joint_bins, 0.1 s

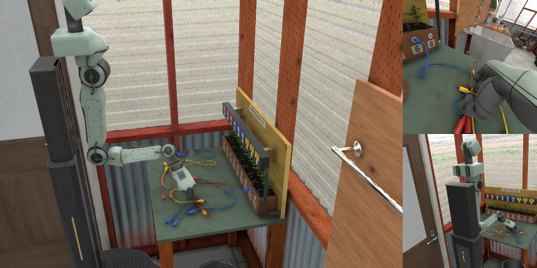R joints 10 -11 108 -33 -71 86, 481 -165 32, 34 3 -94, 8 -100 0, 11, tips 22 35 129, 23 78 131, 8 52 90, -13 49 80. Torso joints 785. Base. Camera 235 -1622 1121, 17 88 -45, 98 -20 -2

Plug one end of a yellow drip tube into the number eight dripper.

129 133 121 128 130 128 25 128 128 128 128 128 128 128 128 128 128 128 128 128 128 128 128
